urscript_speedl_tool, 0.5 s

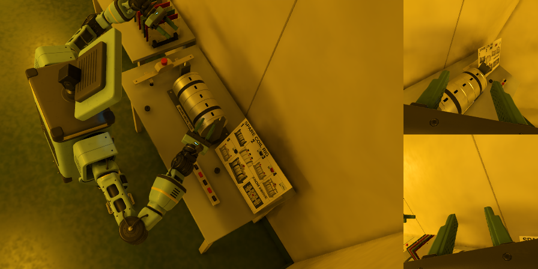R 146 1288 670, 48 -10 87, 87 17 -46, 42. L -23 1309 1176, 79 40 -47, -44 -16 -88, 65. Base. Camera 1826, 8 90 43, 100 -9 0

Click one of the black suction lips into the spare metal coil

speedl(in_tool([-0.075, 0.044, 0.032, -0.17, -0.07, 0.09]), a=5) # right
rq_move(157) # right
speedl(in_tool([-0.029, -0.029, 0.003, 0.16, -0.07, -0.06]), a=5) # left
rq_move(105) # left
set_base([0.000, 0.000, 0.000])
